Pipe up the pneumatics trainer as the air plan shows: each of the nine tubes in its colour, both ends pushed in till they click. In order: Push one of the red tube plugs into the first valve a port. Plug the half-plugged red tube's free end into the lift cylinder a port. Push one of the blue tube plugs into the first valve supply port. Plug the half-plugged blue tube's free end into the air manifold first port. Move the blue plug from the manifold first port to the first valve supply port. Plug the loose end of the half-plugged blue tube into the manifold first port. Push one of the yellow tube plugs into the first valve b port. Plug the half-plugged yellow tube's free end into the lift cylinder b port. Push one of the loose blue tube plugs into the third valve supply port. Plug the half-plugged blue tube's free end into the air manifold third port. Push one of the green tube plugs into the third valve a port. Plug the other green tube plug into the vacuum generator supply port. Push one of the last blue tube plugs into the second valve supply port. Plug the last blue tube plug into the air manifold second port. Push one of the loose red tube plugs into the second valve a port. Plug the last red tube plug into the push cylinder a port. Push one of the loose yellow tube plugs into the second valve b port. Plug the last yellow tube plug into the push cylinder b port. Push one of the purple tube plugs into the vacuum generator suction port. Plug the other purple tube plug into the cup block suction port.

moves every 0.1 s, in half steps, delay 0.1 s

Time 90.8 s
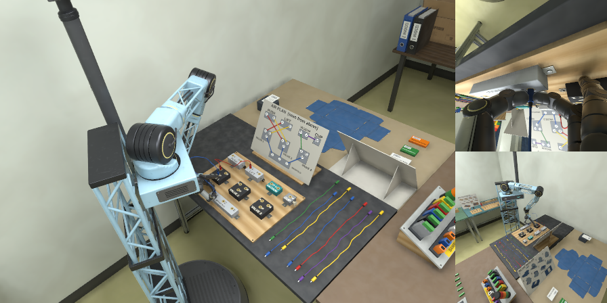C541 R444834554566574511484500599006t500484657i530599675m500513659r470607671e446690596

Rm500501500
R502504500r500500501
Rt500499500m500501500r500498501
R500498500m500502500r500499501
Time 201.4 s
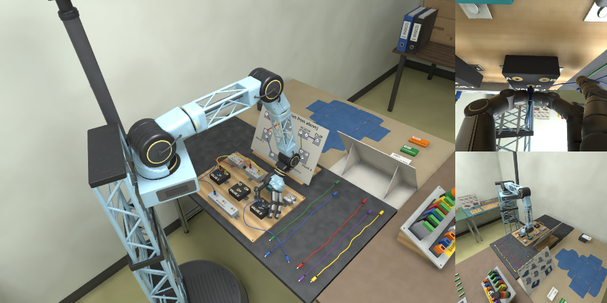C541 R504830526444569455562500422005t500484659i530595676m500512661r470594677e516671545

R497498495505500497500t500498500m500502500
R493500493505500495500t500497500m500504500
R493500493505500493500t500496500m500504500
R493502493t500496500
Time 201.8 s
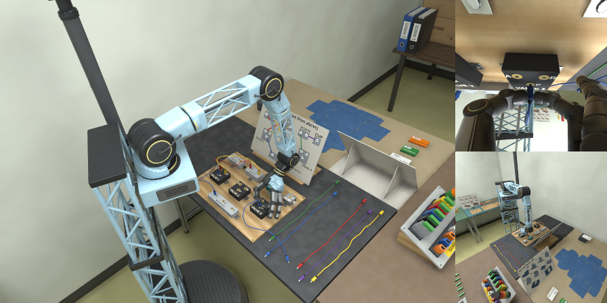C541 R503830525446572457562500422010t500481659i530595676m500515660r470594677e516667544

R497502495503500494500
Rt500500499i500511495r500511494
R500500500
Ri500515492r500515491
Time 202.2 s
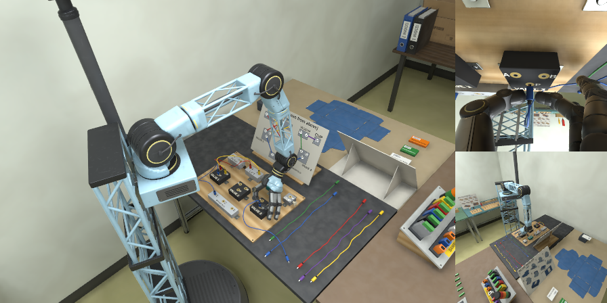C541 R502830524448575458562500422014t500479659i530600674m500517661r470600674e516666544

Rt500501500i500512492r500513492
Rt500503500i500519486m500498500r500519486
Rt500506500i500514489m500494500
Rt500501500
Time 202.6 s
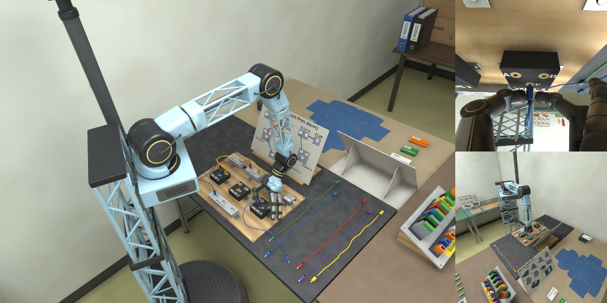C541 R502830524448575458562500422013t500480658i530616664m500516661r470616664e516666544

Rm500498499
Rt500504497i500499501m500492495r500499501
Rt500510494i500493506m500486491r500495505
Rt500514492m500481487r500492506
